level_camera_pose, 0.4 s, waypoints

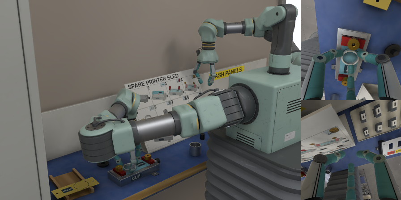R 256 451 1601, 0 100 0, 99 0 -16, 35, tips 0 -25 146, 22 12 147, -22 13 147. L -81 627 1136, 0 100 0, -98 0 18, 42, tips 0 27 146, 26 -15 146, -26 -15 146. Base. Camera 672, 0 32 95, 100 1 0
R564613650500600500599500484035t500500500i500500500m500500500 L480657534500600500402500518042t500500500i500500500m500500500 B500500500

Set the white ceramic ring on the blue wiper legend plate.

Rm501500499 L480657534500600500402500518050t500505500i504498500m496498500
